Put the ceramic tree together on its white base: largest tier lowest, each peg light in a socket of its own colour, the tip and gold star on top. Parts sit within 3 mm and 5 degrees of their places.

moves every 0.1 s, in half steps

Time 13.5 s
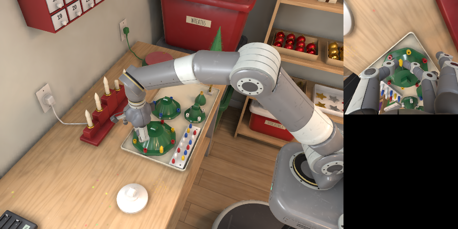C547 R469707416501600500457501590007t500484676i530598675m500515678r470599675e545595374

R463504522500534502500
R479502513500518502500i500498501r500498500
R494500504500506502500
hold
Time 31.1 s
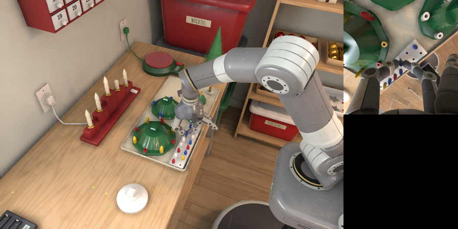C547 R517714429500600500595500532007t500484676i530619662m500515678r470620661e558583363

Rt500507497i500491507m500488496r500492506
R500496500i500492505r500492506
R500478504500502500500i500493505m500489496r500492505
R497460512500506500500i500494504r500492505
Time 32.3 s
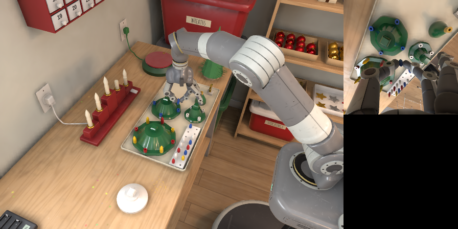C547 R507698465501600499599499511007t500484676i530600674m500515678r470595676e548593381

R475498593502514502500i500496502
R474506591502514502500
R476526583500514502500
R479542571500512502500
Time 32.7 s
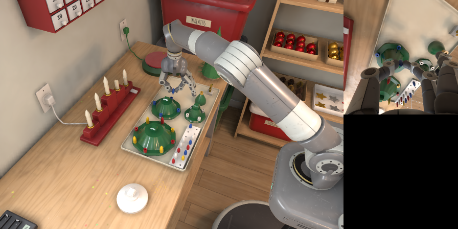C547 R502701484501600499600499500007t500484676i530597676m500515678r470594676e542605396

R488544545502510502500i500498500
R495538518502506502500
R498522502
hold
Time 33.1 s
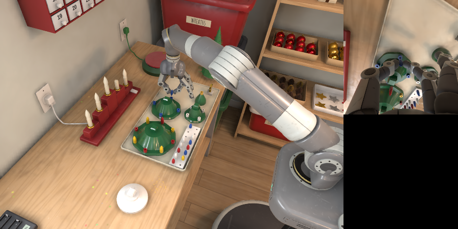C547 R501708488500600500600500497007t500484676i530595676m500515678r470594676e540612402

hold
hold
hold
R498508500
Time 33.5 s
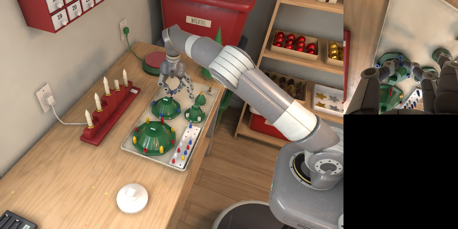C547 R501708488500600500600500497007t500484676i530595676m500515678r470594676e540612402

R498516500
R500518500
R502518500
R502518500
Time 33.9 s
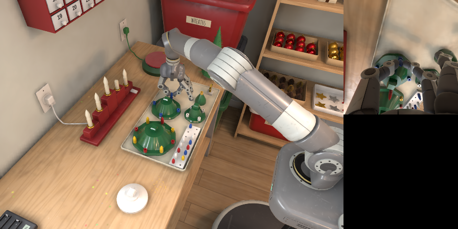C547 R501711488500600500600500497007t500484676i530595676m500515678r470594676e539614402

R500516500
R498510500
hold
hold
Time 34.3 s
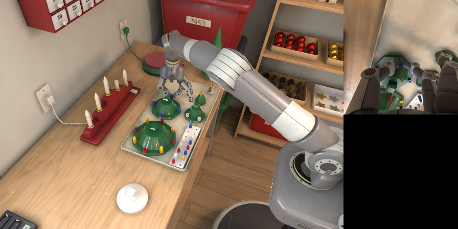C547 R500714488500600500600500497007t500484676i530595676m500515678r470594676e539615402

R500500500t500505498m500491497
Rt500502499m500497499
Rt500499500m500501500
R500496500t500498500m500502500
R500484498500502500500t500497500m500503500
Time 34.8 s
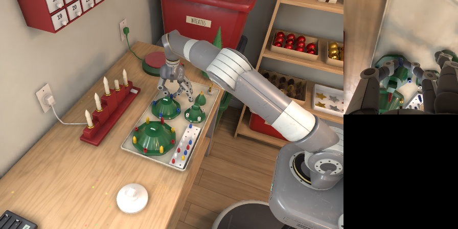C547 R501713488500600500600500497010t500483676i530595676m500516678r470594676e539615402

R502466496t500496500m500504500
R507442482500504500500t500496500i500504498m500503500r500504498
R516428463500506500500i500516491r500515492
R525442435500508500500i500520489r500517491
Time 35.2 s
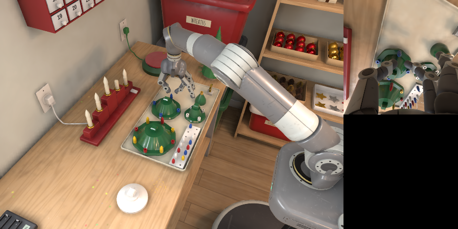C547 R502704485500600500600500494017t500479676i530597675m500519678r470596675e542607397

R534468412500508500500t500499500i500517490r500516490
R537492400500508498500i500512492r500515490
R539506398500508498500i500511492r500513491
R539514398498508498500r500510493
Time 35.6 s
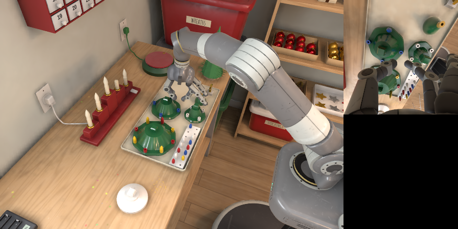C547 R510699464499600501599501487018t500478676i530619662m500520678r470620661e547593379

R539514398498508498500i500506495r500505496e526466423
R539514400500508498500e530468424
R537518400500508498500
R537526402498508498500
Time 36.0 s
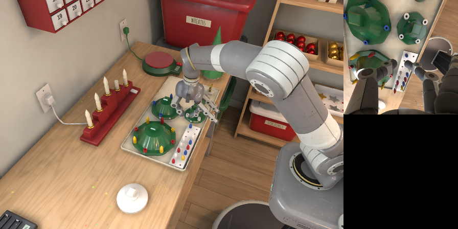C547 R518702441499600501598501481018t500478676i530624657m500520678r470624658e555585362

R536536410498508498500r500501499
R525550437500508498500
R512558465
R505550486498502498500
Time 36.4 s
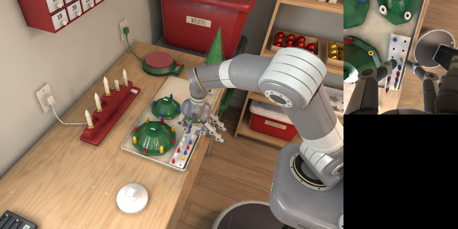C547 R523713427500600501597500476018t500478676i530625657m500520678r470623658e557585354

R502532498r500502498
R502514500
R500504500
hold
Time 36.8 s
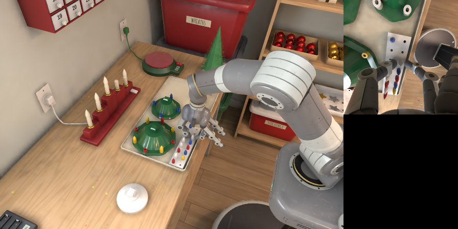C547 R524717426500600500597500475018t500478676i530625657m500520678r470623659e554587355

hold
Rt500505500m500495500r500502498
R500500500500498500500
Rt500505500m500495500
R500498500t500505500m500495500
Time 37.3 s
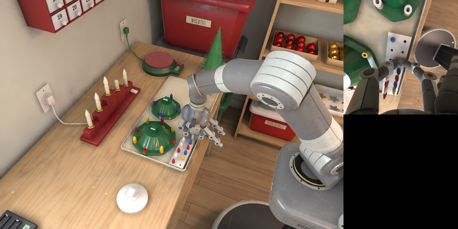C547 R524717426500600500597500476011t500482676i530625657m500516678r470622659e554586355

R500486500t500501499m500498499
R500478500500502500500t500503498i500498502m500494497r500501499
R500484500t500506497i500493506m500489495r500498502
Rt500507497m500488495r500493505
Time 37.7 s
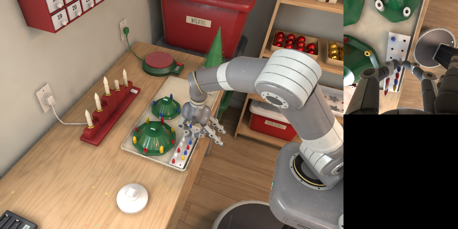C547 R524714426500600500597500475008t500483675i530623659m500514678r470621661e556585354

Ri500492506m500489496r500491507
Ri500492506r500492506
R500496502500498500500i500492506r500496503
R505482514500492500500i500492505r500499501
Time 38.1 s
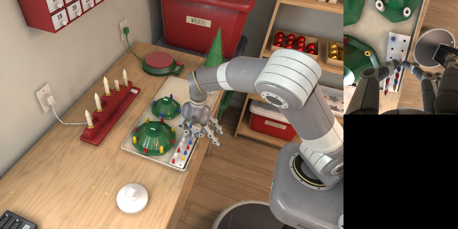C547 R524714426500600500597500476008t500483675i530613666m500514678r470609670e556585355

R510468532500484500500i500492505
R519468561500474500500i500492505r500499500
R528474587500466500500i500492505
R531482597500464500500i500492504r500499501
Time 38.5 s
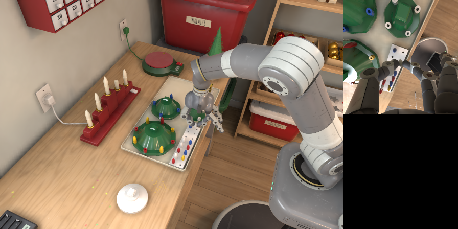C547 R528707439500600500600500495008t500483675i530604672m500514678r470607671e559582364

R531490593500466500500r500495503
R521504567500472500500
R512514541500480500500i500496502r500498501
R505510518r500498501
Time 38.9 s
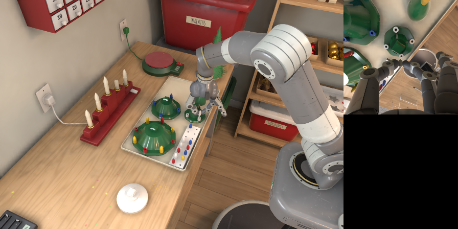C547 R532707453500600499599500515008t500483675i530598675m500514678r470603673e558584376

hold
hold
R500500500r500498501
R500502500
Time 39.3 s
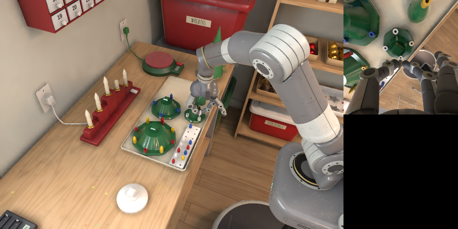C547 R533708455500600500599500517008t500483675i530595676m500514678r470602673e558584377

R500508500
R502516500r500498501
R502520500
R502520500
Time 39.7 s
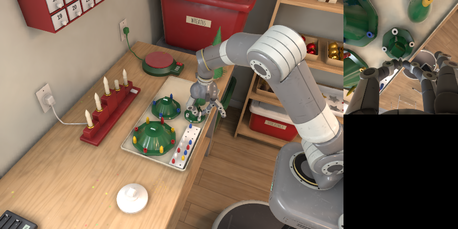C547 R533711455500600500599500517008t500483675i530595677m500514678r470600674e556585377

R500518500
R500516500
R500510500
hold
